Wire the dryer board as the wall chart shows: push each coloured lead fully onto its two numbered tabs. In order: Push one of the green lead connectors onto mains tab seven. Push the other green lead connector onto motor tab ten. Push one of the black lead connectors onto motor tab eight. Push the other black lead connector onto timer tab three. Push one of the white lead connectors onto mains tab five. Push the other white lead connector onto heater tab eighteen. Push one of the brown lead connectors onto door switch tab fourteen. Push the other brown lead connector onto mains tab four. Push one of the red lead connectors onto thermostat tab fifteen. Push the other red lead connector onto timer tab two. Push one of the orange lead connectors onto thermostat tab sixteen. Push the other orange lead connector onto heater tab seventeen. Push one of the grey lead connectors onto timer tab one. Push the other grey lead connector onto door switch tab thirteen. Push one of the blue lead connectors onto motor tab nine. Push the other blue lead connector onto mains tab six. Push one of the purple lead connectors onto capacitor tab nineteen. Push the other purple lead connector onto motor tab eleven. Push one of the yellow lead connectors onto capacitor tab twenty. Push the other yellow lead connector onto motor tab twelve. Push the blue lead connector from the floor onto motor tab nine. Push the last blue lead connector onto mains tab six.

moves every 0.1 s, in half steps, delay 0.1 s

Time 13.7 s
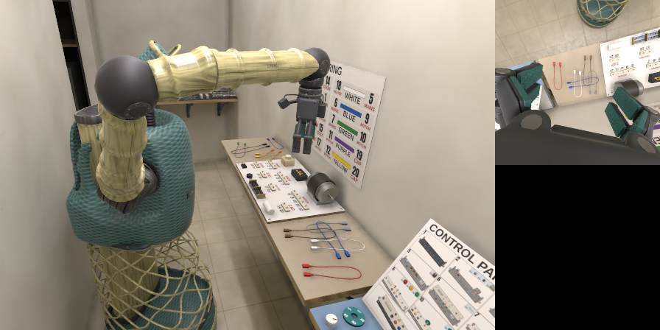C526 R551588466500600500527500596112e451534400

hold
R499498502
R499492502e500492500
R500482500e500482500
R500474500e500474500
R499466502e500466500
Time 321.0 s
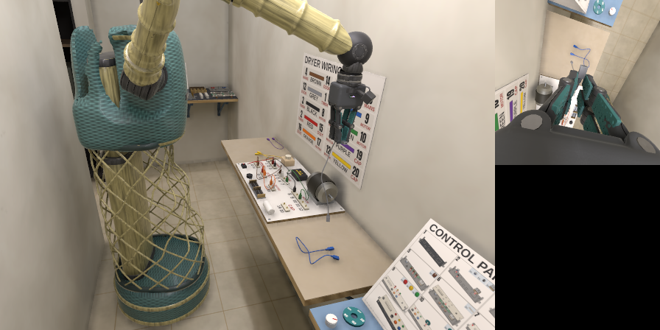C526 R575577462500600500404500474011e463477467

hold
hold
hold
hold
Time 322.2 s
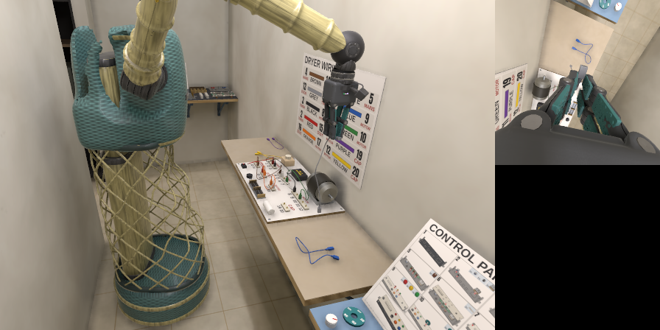C526 R572578471500600500406500466011e461475468

R479500589500484500500
R476500601500486500500
R473498614500484500500e498470536
R469496628500484500500e503466545
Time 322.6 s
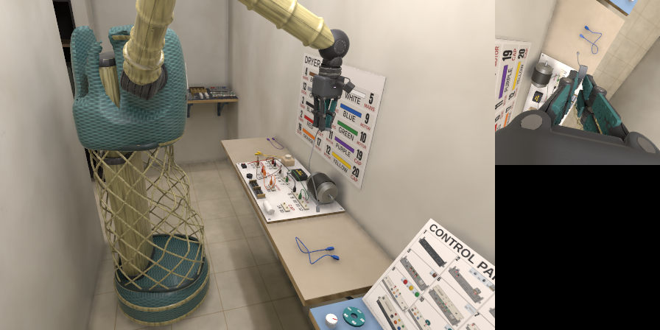C526 R568578491500600499411500455011e460470473

R469496639502486501500e508468547
R469498643502486501500e512468553
R469500648502488501500
R468500650502492501500e523482547
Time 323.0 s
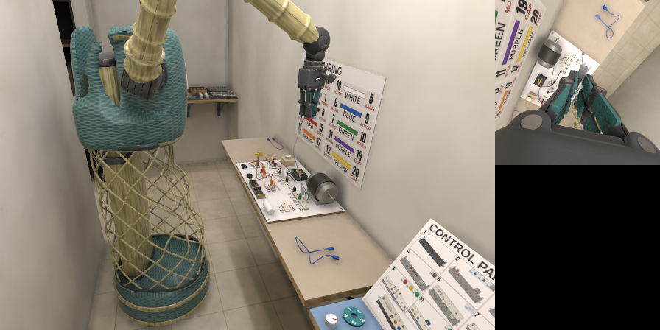C526 R561577521500600499416500445011e461462484

R470500650502494501500e529492539
R470500650e533492545
R473500649e539500545
R474500652e540496559
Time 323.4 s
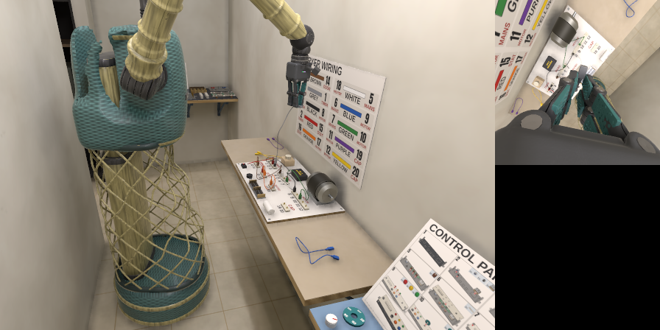C526 R555577553500600499418499442011e467458496

R471500653e544500560
R471498653e547502564
R473498649e542496579
R473500649e534490597
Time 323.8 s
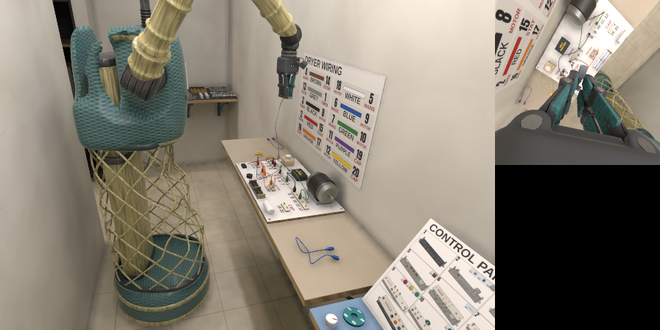C526 R549577586500600499418499442011e476458510

R471504653e542504590
R471504653e547516583
R470504650e538512595
R469506648e525506609
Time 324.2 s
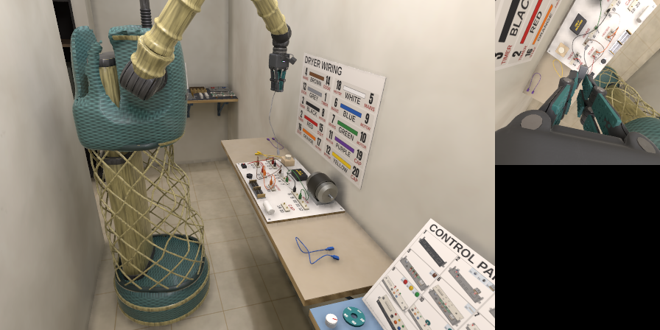C526 R543578618500600499418499442011e485458530

R467508649e520506615
R464508650e536526598
R464510650e538534595
R466514644e521530607
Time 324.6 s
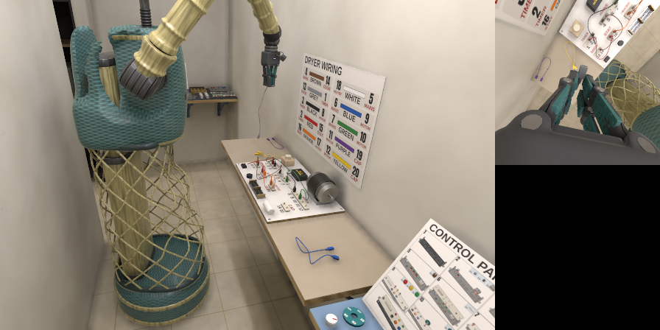C526 R535580650500600499418499442011e491460554

R467514638e523536599
R465512633e531548585
R468512619e540558569
R476512603e529550565
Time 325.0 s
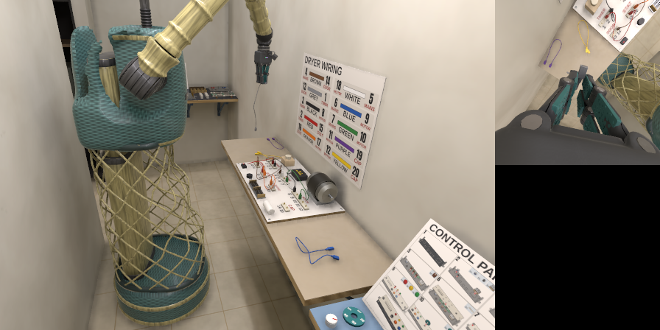C526 R528583680500600499418499442011e497468575

R478510591e524546560
R479508580e524548550
R479506569e513538547
R486506553e500522541
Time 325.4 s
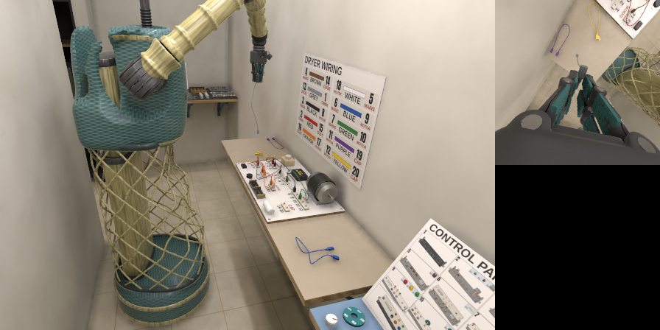C526 R523585698500600499418499442011e503479589

R489504541e497514533
R493504527e504514521
R496502515e509516508
R499500508e508510501
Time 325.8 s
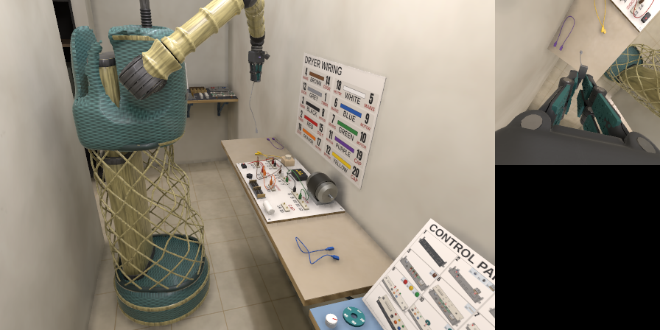C526 R521586706500600499418499443011e503483596

Re503504499
hold
R498500499
hold
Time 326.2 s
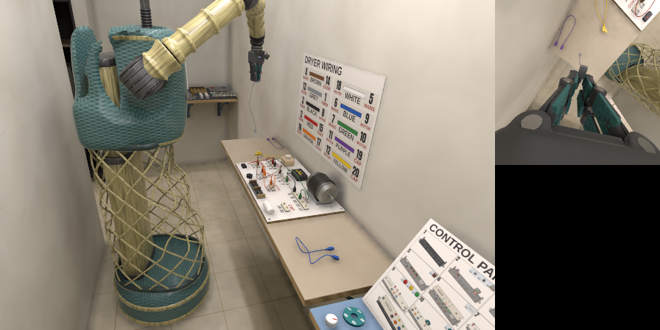C526 R521586707500600500418500442011e504485596

hold
R501500498
R499502497
R499502497
